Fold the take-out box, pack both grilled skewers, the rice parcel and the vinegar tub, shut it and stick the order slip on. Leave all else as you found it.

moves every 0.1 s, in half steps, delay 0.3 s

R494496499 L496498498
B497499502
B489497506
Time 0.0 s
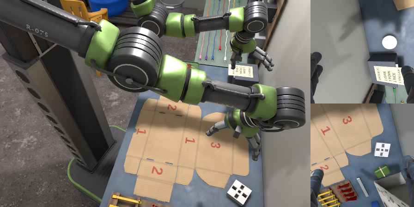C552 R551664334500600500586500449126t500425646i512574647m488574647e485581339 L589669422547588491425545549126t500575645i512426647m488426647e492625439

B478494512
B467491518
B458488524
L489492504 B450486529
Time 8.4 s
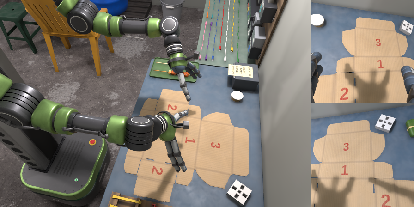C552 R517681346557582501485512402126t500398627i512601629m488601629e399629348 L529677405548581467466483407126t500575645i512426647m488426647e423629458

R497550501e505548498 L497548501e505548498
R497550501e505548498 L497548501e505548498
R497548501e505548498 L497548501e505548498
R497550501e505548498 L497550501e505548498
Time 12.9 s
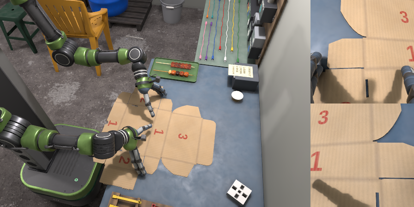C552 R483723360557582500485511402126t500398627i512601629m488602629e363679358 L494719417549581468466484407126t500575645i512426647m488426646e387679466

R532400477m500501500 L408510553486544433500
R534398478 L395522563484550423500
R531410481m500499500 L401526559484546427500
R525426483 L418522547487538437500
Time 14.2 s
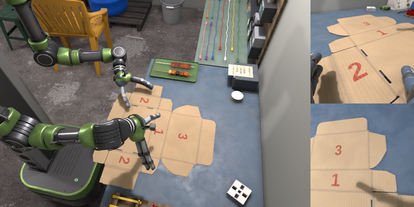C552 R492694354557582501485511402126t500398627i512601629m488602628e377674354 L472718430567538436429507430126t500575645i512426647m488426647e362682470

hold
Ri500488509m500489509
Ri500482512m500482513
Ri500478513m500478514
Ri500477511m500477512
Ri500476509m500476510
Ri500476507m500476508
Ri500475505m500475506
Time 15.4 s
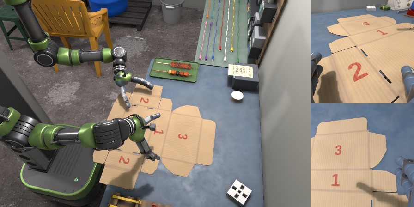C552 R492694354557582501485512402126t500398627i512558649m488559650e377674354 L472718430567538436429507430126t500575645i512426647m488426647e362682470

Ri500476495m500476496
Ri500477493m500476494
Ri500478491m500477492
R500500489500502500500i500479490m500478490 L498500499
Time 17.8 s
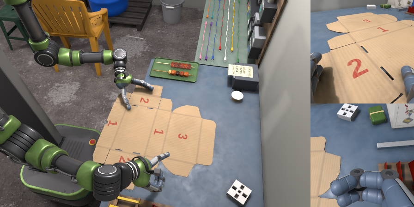C552 R500700314564576490480504402063t500398627i512478598m488478602e384669340 L472722430567537436429509430126t500575645i512426647m488426647e363682470

R503508473 L494502499515498487500
R500508489 L492500499522496479500
R498508499 L487500499527492475500
R499508502 L487502499528488475500
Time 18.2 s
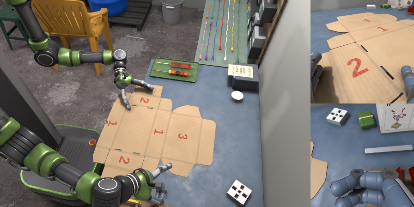C552 R501702305565575488479503402064t500398627i512478597m488478598e385667337 L472722429567537436429509430126t500575645i512426647m488426647e363682470

R501512507 L487504499530486476500
R506512520503498499500 L491506500526486481500
R516514538507494499500
R526516553514486498500
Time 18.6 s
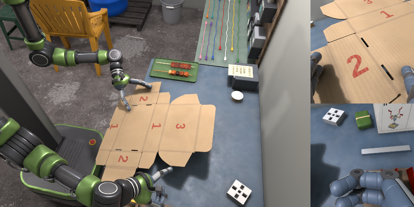C552 R501703304566574488479503402064t500398627i512478597m488478597e386666336 L471720429574536443434526430126t500575645i512426647m488426646e356682469

R535518559520480494500 L501512503
R537522560525476494500
R538524561527474493500 Lt500499501m500501501
R534522557527476494500 L504514502500500500500
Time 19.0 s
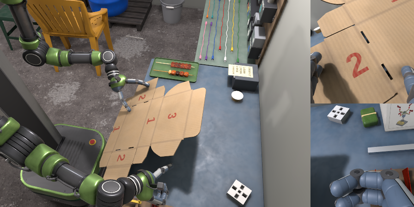C552 R503706309567574493482507402064t500398627i512478597m488478597e387666337 L470720429579535451440537429126t500576645i512426647m488425646e351681470

R527516547522480495500 L508518501492506507500
R516516533514486498500 L512524503485510515500t500498500m500502500
R504520520508492501500 L516530503477512522500
R485516513505498509500 L514536504475510526500
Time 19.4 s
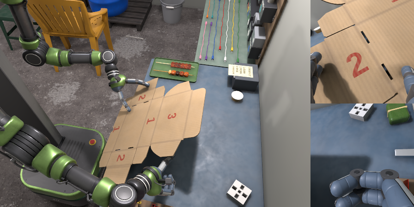C552 R509710319569571513496522402064t500398627i512478597m488478597e395660334 L469720429579535450439537429126t500576646i512426647m488425647e351681470

R463500514506500520500 L512540503474506528500
R439484519508500530500 L508540501480504524500m500504502
R419478525510500542500 L506536501488500517500t500498501
R411482528511500544500
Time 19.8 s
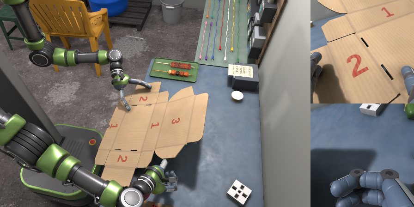C552 R510713324568570522502528404064t500398627i512478597m488478597e399655332 L471721429571536440431520430126t500576645i512426647m488425646e359682469

R415488528510500542500 Lt500498502
R436494522508500532500 L501530498t500497502m500504502
R463498514504498520500 Lm500504502
hold
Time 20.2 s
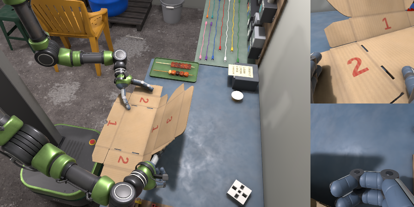C552 R498710327552581526495533406062t500399628i512478597m488478597e392662336 L472723430567535435429506430126t500576645i512426647m488425646e364682470

Lt500496502
Lm500505502
hold
R499502502499500502500
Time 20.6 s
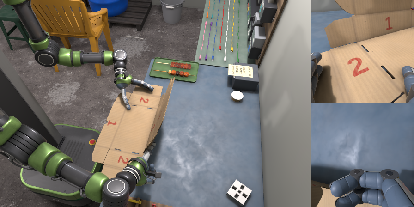C552 R489710330540587529491535407063t500398628i512478597m488478597e389665337 L472723430567535435429506430126t500576645i512426647m488425646e364682470

R479504508502500510500 Lt500495502
R453508516504500520500
R428514525504500526500
R414522531499502526500
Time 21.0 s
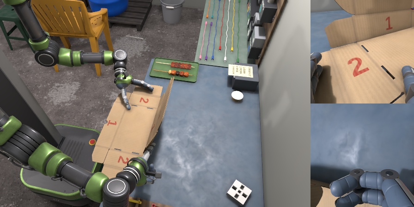C552 R489710330539587529490535407063t500398628i512478597m488478597e389665337 L472723430567535435429506430126t500576645i512426647m488425646e364682470

R411532537491502520500 Lt500494501
R412542540482502512500 Lm500506502
R421558535471504502500
R430570528462506496500 Lt500494502
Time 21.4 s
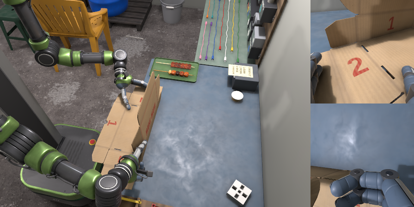C552 R476712334527591530484535408064t500398627i512478597m488478597e384669340 L472723430567535435429506430126t500576645i512426647m488425646e364682470

R446570518463506494500 Lt500494503
R462560511470506493500 Lm500507503
R475548506479502497500 Lt500493503
Lt500493503m500508503
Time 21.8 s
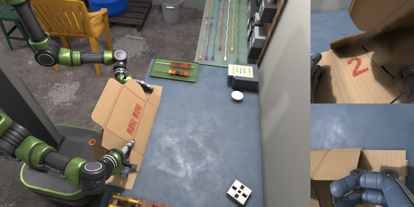C552 R463721339527595515480520404065t500397627i512478597m488478597e369677349 L472723430567535435429506430126t500576644i512426647m488425646e364682470

hold
Lm500509503
R492534507 Lt500493503
Lm500509503
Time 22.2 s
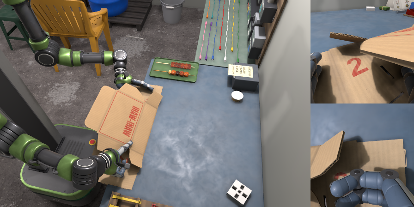C552 R460723339532594510475518405068t500393623i512478597m488478597e361679353 L472723430567535434428506430126t500575645i512426647m488424646e365682470

hold
hold
Lt500492504m500510504
hold
hold
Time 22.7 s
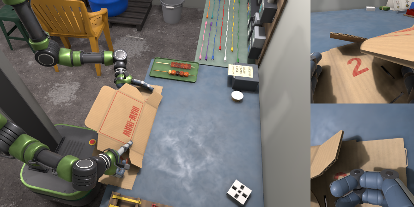C552 R460724339532594511475520405068t500393623i512478597m488478597e361679353 L472723430567535434428506430126t500576645i512426647m488425646e365682470

hold
Lt500492503m500511504
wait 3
Lm500512504
hold
Lt500492502
hold
Lm500513504
Lt500491503
hold
